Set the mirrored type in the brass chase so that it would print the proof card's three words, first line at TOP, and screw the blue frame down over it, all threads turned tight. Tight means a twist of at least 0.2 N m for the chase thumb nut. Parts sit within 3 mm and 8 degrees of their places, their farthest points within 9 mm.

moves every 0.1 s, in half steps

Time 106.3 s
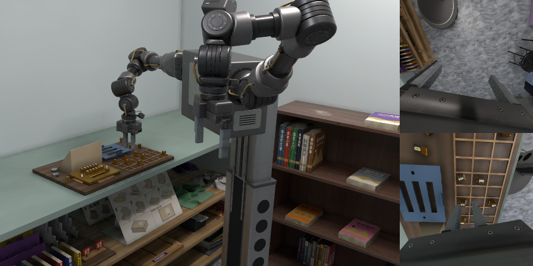C517 R425671728500600500594500465024e434573781 L511588498500600500548500412110e570509518

R531520585500488500500
R519522548500494500500
R507516519
hold
R498502499
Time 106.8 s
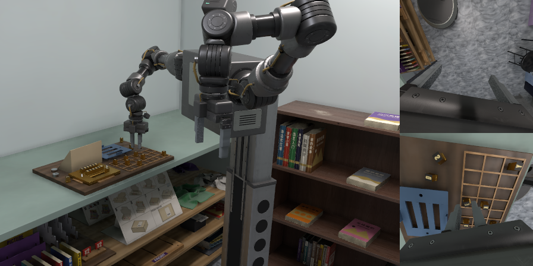C517 R429675739500600500595500470024e446572788 L511588498500600500548500412110e570509518

hold
hold
R502514501
R500528500
R500532500
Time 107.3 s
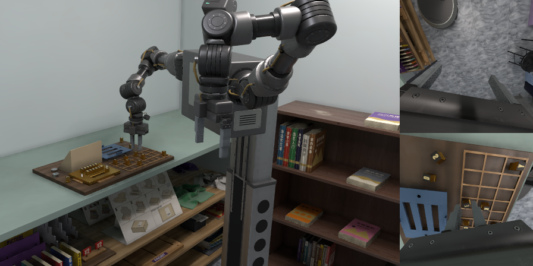C517 R430677739500600500595500470024e444573788 L511588499500600500548500412110e570509518

R500526500
R500516500
R500508500500500500475
hold
hold
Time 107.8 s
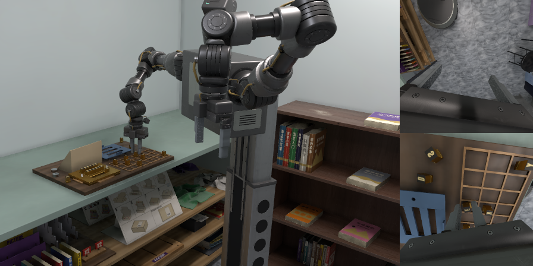C517 R429681739500600500595500470022e442573786 L511588499500600500548500412110e570509518

R500500500
hold
hold
R500496500
R500476500
R499452496500494500500
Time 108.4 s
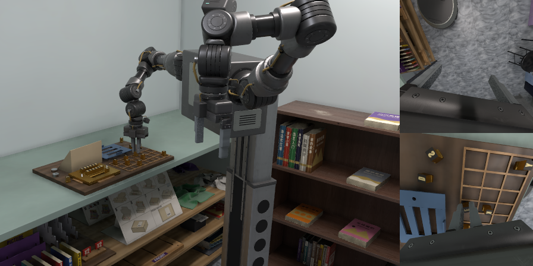C517 R429680739500600500596500470013e443573787 L511588499500600500548500412110e570509518

R488442471500470500500
R478448441500440500500
R467466421500412500500
R465486416500396500500
R463498414500388500500e404506423
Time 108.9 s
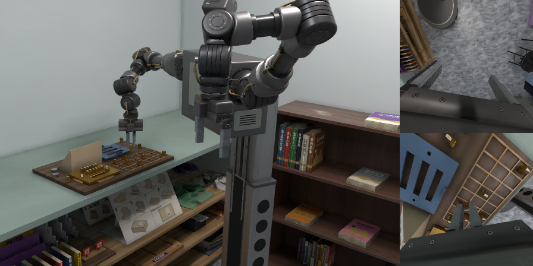C517 R425670728500600500599500514013e433573780 L511588499500600500548500412110e570509518

R467500415500388500500
R467498417500388500500
R469498415500388500500
R467500415500388500500
R465500414499388502500e439500413
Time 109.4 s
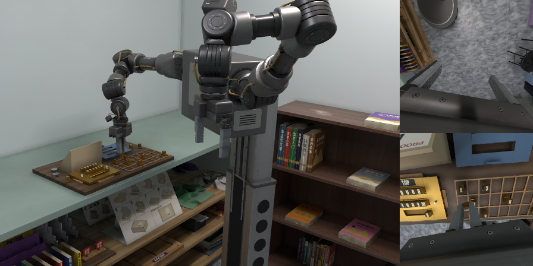C517 R417670708500600500546500589013e413575760 L511588499500600500548500412110e570509518

R465500414498388499500
R465498414498386499500
R467500417500388500500
R468500417499390502500
R468502419499402502500e467494415
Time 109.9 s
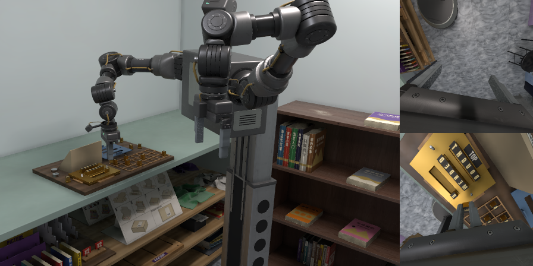C517 R408670685500600500447500585013e401575739 L511588499500600500548500412110e570509518

R470502426500422500500
R478506447500454500500
R490508472
R497506491
hold
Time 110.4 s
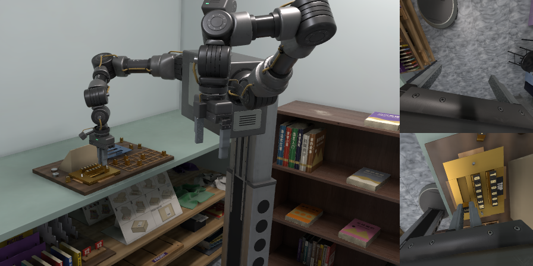C517 R403671673500600500420500560013e397575727 L511588498500600500548500412110e570509518

hold
hold
hold
R500512500500498500500
R501524502
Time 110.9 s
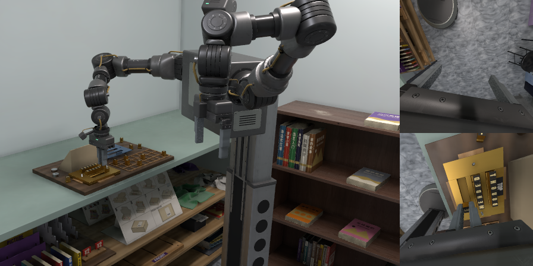C517 R403672673500600500420500560013e397575727 L511588498500600500548500412110e570509518

R501532502500498500500
R501528502
R501522502
R503518503
R503512503
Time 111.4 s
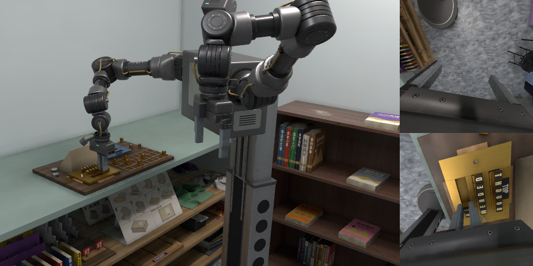C517 R404678674500600500419500559013e397579726 L511588498500600500548500412110e570509518

R503508505
hold
hold
hold
R500500500500500500511
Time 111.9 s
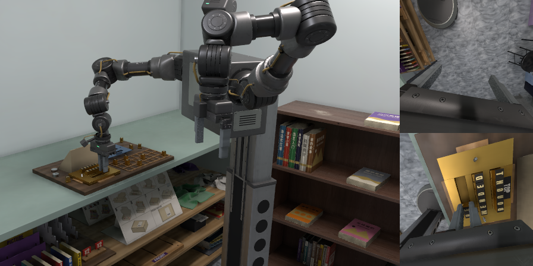C517 R404679674500600500419500559013e398580727 L511588498500600500548500412110e570509518

hold
hold
hold
R500496500
R500476500
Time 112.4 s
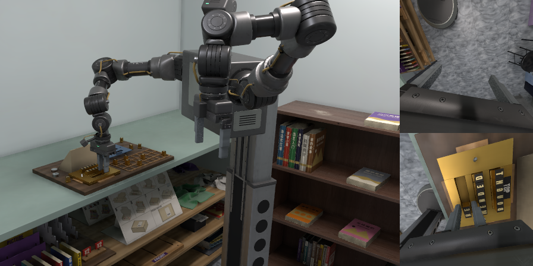C517 R404679674500600500419500559024e398580727 L511588499500600500548500412110e570509518

R502456507500498500500
R514452544500494500500
R527466585500488500500
R534482617500482500500
R537494626500476500500
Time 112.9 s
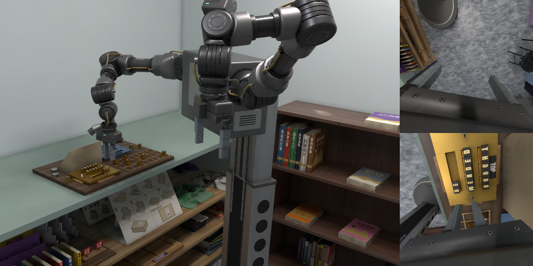C517 R409670691500600500414500552024e402575742 L511588498500600500548500412110e570509518

R537500628500474500500
R538500624501472498500e580492622
R538500624501474498500e593490620
R540500625500474500500e608490618
R539500627500474500500
